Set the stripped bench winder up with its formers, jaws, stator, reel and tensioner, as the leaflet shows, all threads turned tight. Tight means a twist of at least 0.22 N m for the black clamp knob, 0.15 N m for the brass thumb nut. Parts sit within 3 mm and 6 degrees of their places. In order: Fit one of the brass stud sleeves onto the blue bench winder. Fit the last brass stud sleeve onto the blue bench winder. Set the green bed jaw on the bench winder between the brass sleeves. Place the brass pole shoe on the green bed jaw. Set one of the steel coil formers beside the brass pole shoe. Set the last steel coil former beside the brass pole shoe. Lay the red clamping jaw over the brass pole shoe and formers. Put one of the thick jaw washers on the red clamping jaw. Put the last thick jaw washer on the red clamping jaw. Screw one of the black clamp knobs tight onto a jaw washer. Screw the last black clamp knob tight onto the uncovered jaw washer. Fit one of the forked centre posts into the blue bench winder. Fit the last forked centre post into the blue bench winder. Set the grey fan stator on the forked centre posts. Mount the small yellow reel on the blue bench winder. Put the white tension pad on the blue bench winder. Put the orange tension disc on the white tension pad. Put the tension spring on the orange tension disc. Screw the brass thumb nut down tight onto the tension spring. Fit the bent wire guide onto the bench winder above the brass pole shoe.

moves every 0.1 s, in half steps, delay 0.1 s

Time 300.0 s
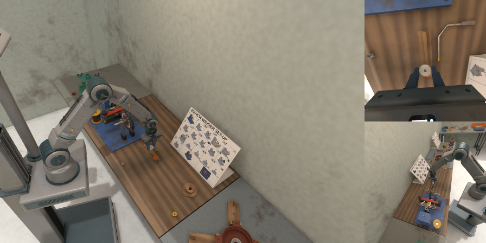C543 R474779489501600500578500562030e420659465

R400426511500514500500e406438478
R391434514499526501500
R391438522500536503500
R396440532500540503500
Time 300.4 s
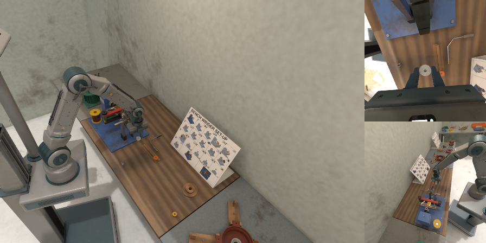C543 R453764492501600500586499551030e400646460

R403438548499544501500
R410436560499548501500
R422434574500552500500
R430434583500554500500
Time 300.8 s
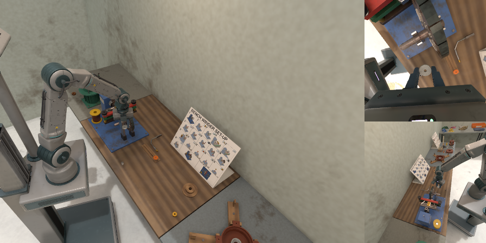C543 R433750502500600500598500520030e384639454

R439436591499554501500
R445438597500554503500
R449442598501554501500
R449444601500554500500
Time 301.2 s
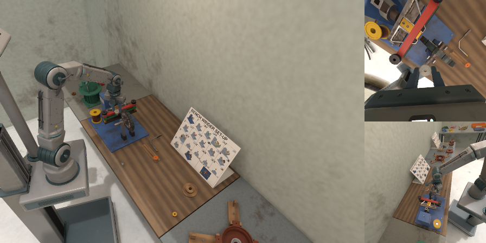C543 R419735524500600500597500475030e377639457

R449450604500554500500
R449460609500552500500e484522562
R448472611501548499500e481530571
R446486612501544499500e482538578
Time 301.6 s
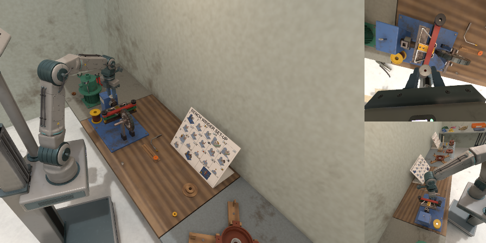C543 R407726547500600499581499441030e374643470

R448506614501540501500e485548584
R452522609501536501500
R457534595501524501500
R465538575503512500500
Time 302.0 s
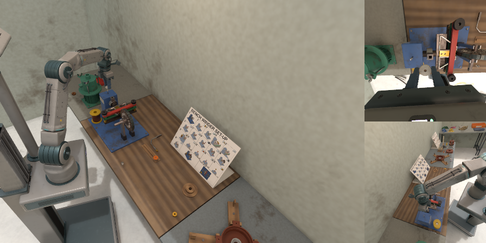C543 R397728568500600499565499424030e371652484

R481542543
R492542517
R499526504500500500500
hold
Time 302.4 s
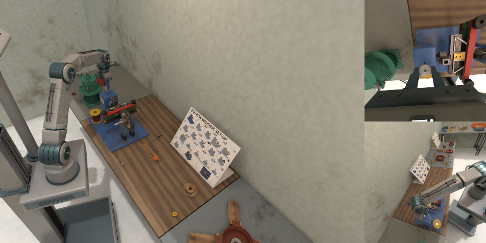C543 R393737576500600500562500422030e370659493

R501500499
hold
hold
R501504499
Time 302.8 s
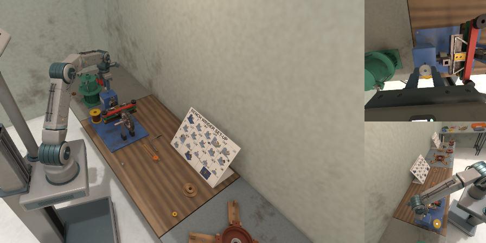C543 R394737576500600500562500422030e370660494

R501510499
R500512500
R500510500
R500510500
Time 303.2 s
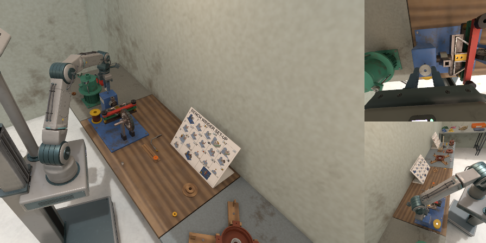C543 R394739576500600500562500422030e370660494

R501510499
R500508500
hold
hold
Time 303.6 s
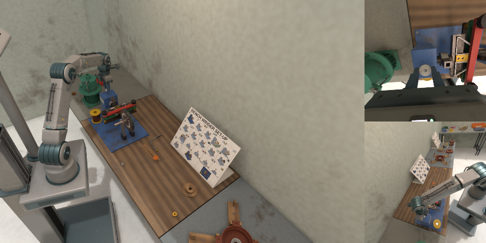C543 R394741576500600500562500422030e370660494

hold
R500514497
R500532497
R501540499
R501534499
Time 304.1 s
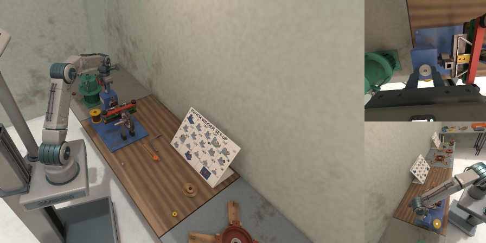C543 R394744576500600500562500422031e370661495

R501520499
hold
hold
hold
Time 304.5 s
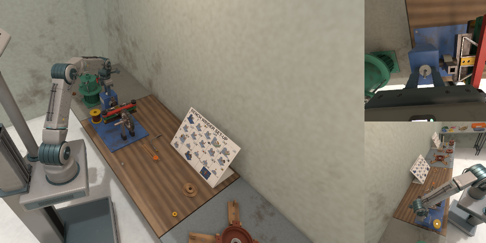C543 R394749576500600500562500422030e370662496

R499500499500500500510
hold
hold
hold
R500486500
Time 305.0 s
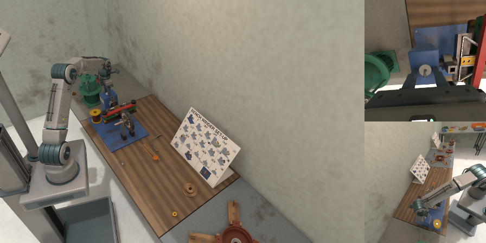C543 R394749576500600500562500422040e370662496

R501460499
R501438499
R501426499
R506434489500500500505
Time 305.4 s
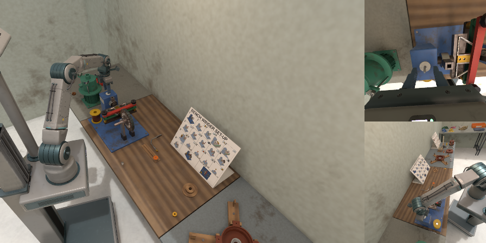C543 R394742576500600500562500422040e370660494

R514452472
R526474445
R539490418
R547502398e503450431
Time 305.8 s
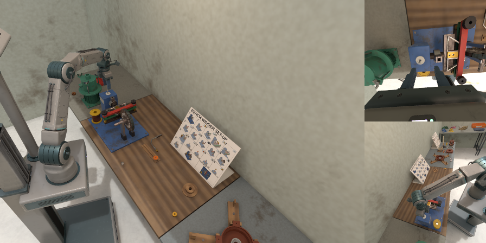C543 R397731570500600500562500422045e371654488

R550510389
R551516388
R555520389
R558524392
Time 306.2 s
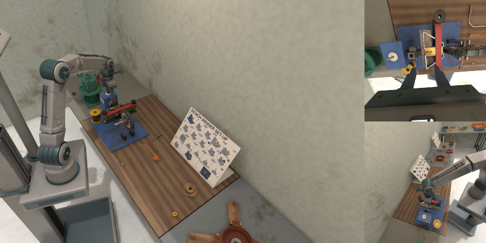C543 R407733547500600500562501422045e373644472

R558530395
R561534397497496500500
R565538402497488500500
R568544404500472500500
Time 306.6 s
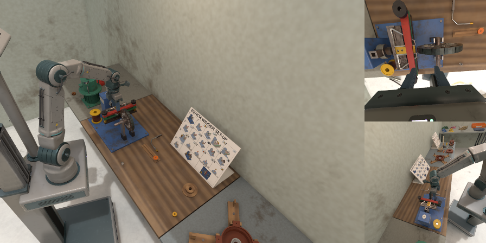C543 R420740525500600500563500422045e376640461

R570550409500456500500
R573552414500444500500
R577556421500436500500
R583558427500430500500e552518515
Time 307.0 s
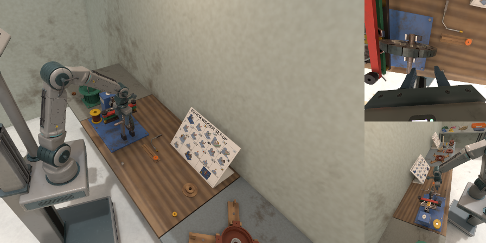C543 R435750505499600500583501444045e383640457

R587560434499426499500
R593560442500424497500
R596562451501424499500
R600562458500426500500
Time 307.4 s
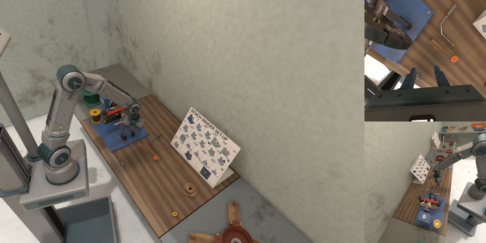C543 R456764490500600500600500500045e402647461

R601562465500430500500
R597562472501438499500
R586558475501448499500
R565552482501460499500
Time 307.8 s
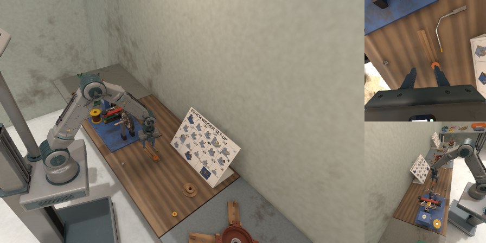C543 R475776484499600500590501543045e417655460

R540546491501472499500
R518532496501484499500
R504514499
R500502500499500499500
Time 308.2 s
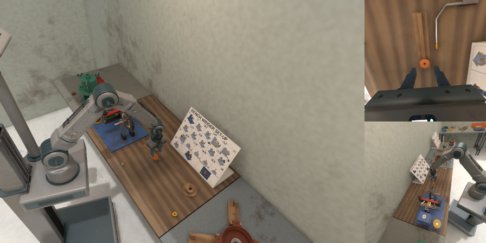C543 R485786481499600500579500562045e428663459

hold
hold
R500514497
R499530499
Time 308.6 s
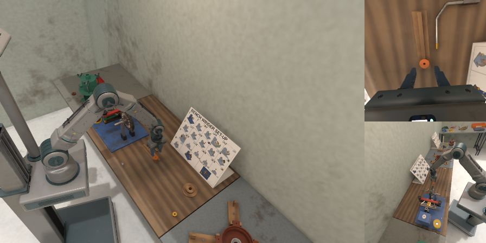C543 R485786481500600500578500562045e428664459

R497538500e516520513
R496538499e514520511
R499534499e514520508
R499528499e511516506
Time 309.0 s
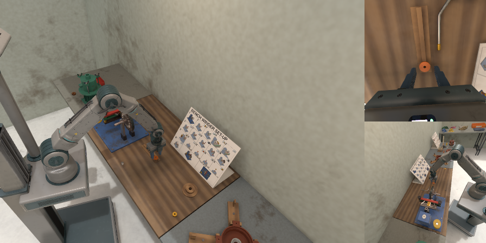C543 R484793481500600500578500562045e431667461

R500516500e506508503
Re501504501
hold
R500500500500500500460
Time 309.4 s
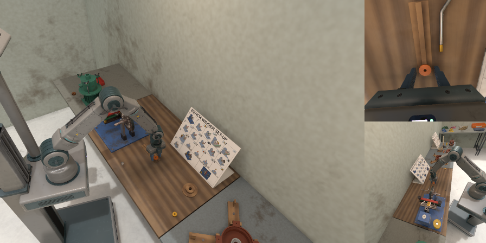C543 R484797481500600500578500562045e433670462

R500500500500500500460
R500500500500500500469
hold
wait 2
R497478500
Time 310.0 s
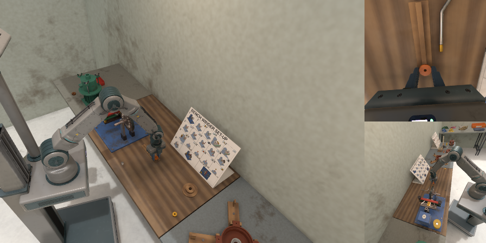C543 R484797481500600500579500562031e433670462

R492454503
R470438507500504500500
R445436513500510500500
R421428521500518500500
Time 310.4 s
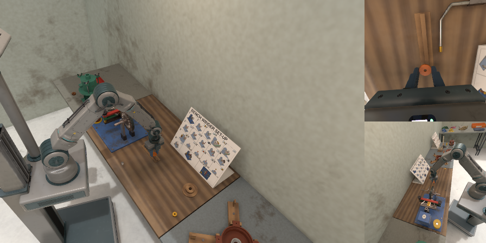C543 R480788482500600500580500560031e428664461

R406422525500526500500
R400420528499530501500
R400422531500534503500
R403422536500536503500
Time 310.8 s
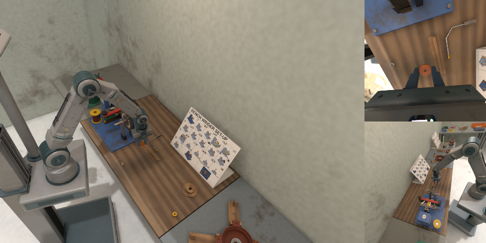C543 R460771487501600500590500544031e409650460

R406422545499538501500
R410422555499540501500
R416422563500540500500
R422424572500542500500
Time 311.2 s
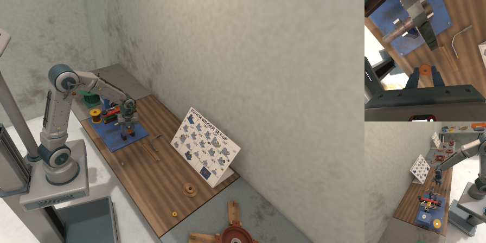C543 R440755497500600500599500516031e390641455

R426426579499544501500
R433430586499544501500
R439432591500544500500
R439436597501544501500
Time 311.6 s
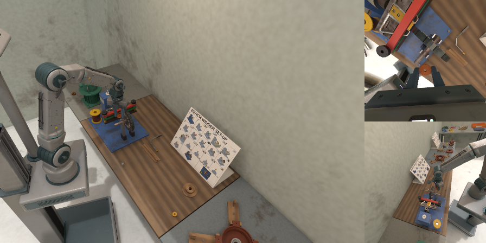C543 R425739514500600499599499485031e380638452

R439442600501544501500e482508538
R442452605500542500500
R440462610500540500500
R443478615500540500500
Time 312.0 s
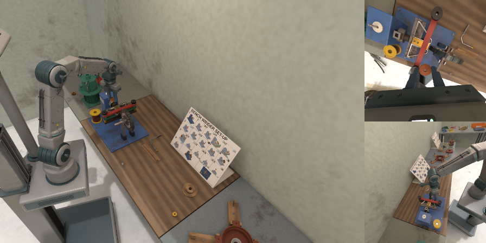C543 R410726539500600499588499452031e376641463

R446494615501538501500
R449512618503534500500
R452526615501532499500
R459534602500528500500
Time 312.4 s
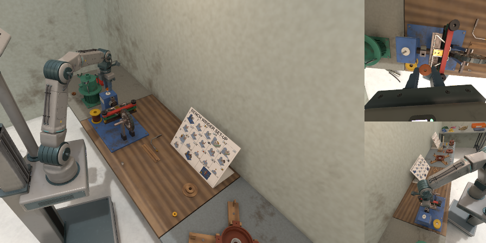C543 R400727561500600499574499433031e374647477

R467538582501522501500
R482542550503516500500
R492542520503510500500
R499526504
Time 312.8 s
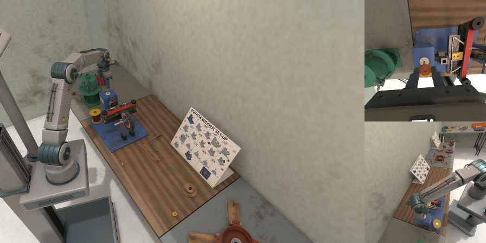C543 R394735576500600499563499422031e373658492

hold
R501500499500500500500
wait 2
R500506500
R500510500
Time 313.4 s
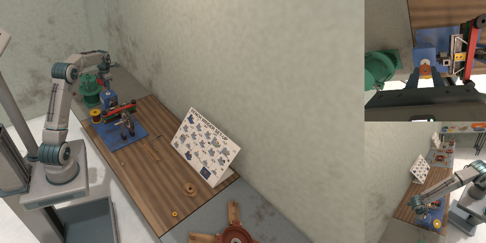C543 R394738576500600500562500422031e373659493

R500512500
R501508499
R500510497
R499510499
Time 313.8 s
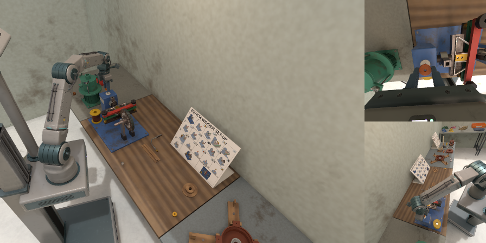C543 R394740576500600500562500422031e373660493

R500506500
hold
hold
R500500500
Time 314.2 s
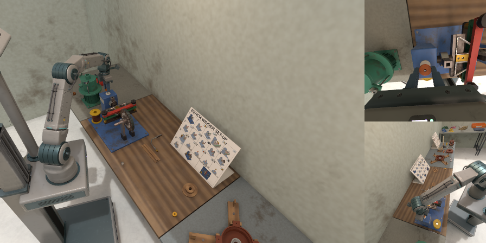C543 R394741576500600500562500422031e373660494

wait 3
R500500500
hold
hold
R500514500
R500530500
R500536500
